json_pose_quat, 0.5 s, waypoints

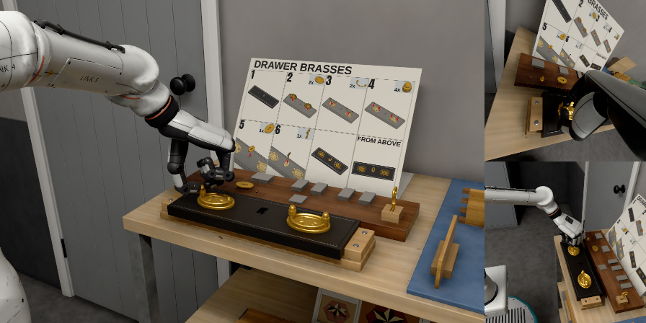R 559 60 59, 0 1 -100, 87 -50 -1, 0, tips 24 51 154, 26 79 157, 9 63 102, -14 59 91, -30 56 82. Base. Camera -158 -458 471, 80 47 -37, 50 -87 -3
{"arm": {"position": [0.559, 0.060, 0.059], "rotation": [0.003, -0.866, -0.499, 0.001], "gripper": 0.000, "thumb": [0.024, 0.051, 0.154], "index": [0.026, 0.079, 0.157], "middle": [0.009, 0.063, 0.102], "ring": [-0.014, 0.059, 0.091], "little": [-0.030, 0.056, 0.082]}, "base": [0.000, 0.000, 0.000]}

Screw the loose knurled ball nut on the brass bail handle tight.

{"arm": {"position": [0.560, 0.061, 0.059], "gripper": 0.004, "thumb": [0.015, 0.048, 0.155], "index": [0.035, 0.081, 0.156], "middle": [0.009, 0.063, 0.101], "ring": [-0.014, 0.059, 0.090]}}
